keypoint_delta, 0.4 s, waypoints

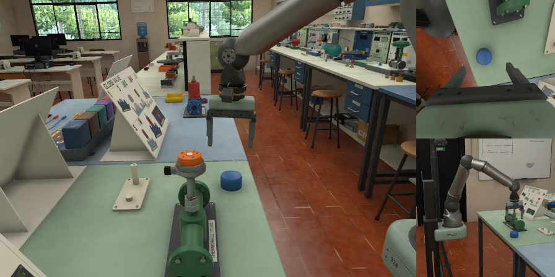R 51 291 737, -3 100 1, -99 -3 11, 94. Camera 428, -1 36 93, 100 2 0

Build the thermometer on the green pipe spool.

R501546510508497506506504490
